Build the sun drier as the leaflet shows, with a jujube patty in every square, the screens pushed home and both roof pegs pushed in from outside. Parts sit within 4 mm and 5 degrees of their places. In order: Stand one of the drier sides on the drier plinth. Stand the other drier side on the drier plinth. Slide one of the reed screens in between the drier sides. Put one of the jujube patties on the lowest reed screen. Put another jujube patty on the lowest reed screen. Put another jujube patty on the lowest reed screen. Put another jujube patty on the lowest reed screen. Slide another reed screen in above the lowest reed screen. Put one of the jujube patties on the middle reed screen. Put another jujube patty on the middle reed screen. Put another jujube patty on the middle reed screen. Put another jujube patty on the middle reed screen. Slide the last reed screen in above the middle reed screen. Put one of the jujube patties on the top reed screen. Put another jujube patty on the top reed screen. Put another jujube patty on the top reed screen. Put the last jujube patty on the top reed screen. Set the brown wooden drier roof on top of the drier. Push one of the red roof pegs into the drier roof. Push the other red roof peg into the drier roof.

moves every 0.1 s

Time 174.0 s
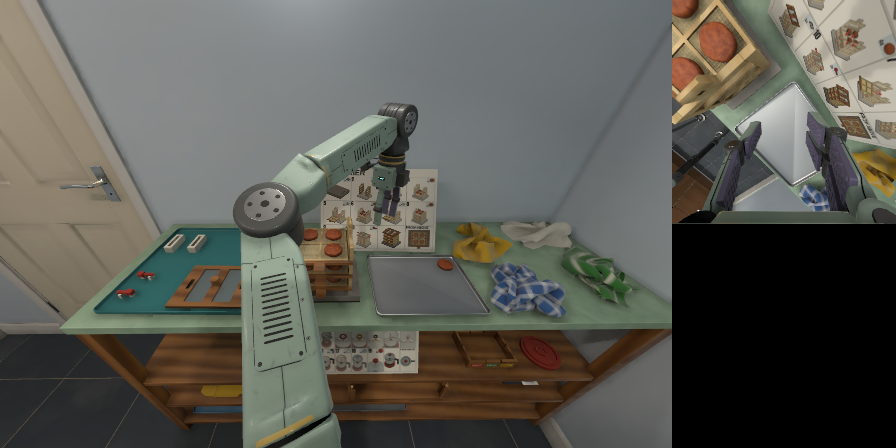C533 R534582389499600500563501578057e475547327

R541525502500518499500
R540525502500518500500
R540525502501518500500
R540525502501519499500
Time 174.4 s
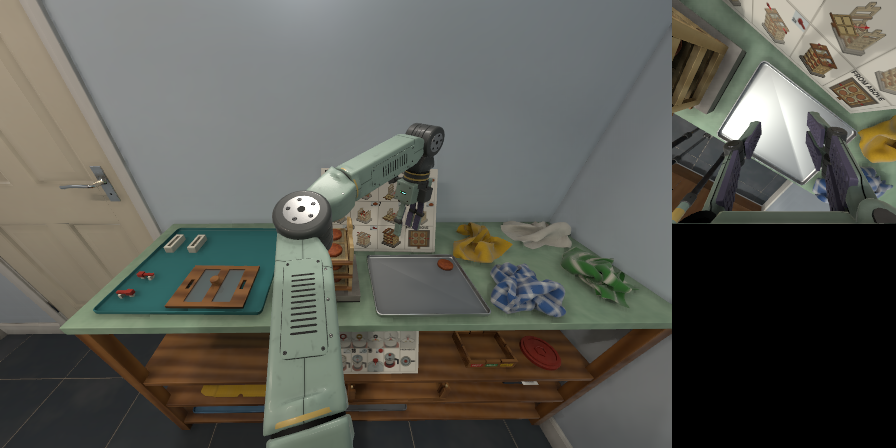C533 R552593390499600500582501558057e487553331

R541525502500519499500
R541525502500518500500
R540525502501518500500
R541525502501518499500
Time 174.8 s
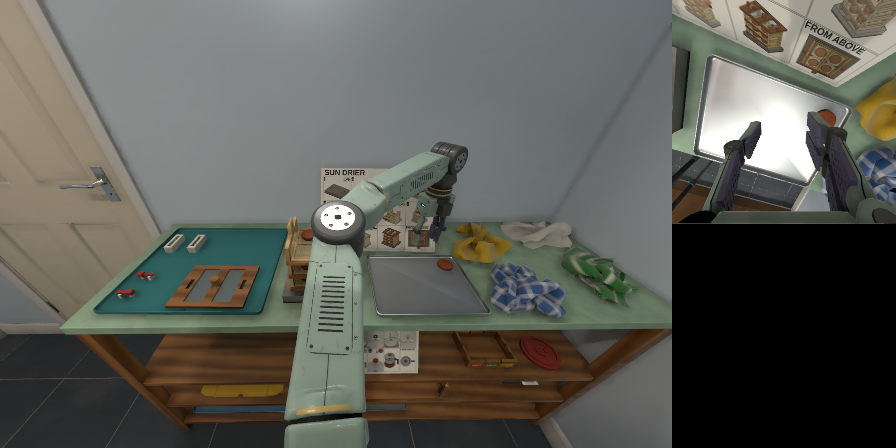C533 R570604390500600499595501532057e502559334

R541526502501518499500
R540525502501518500500
R534521502501515500500
R527515501501512500500
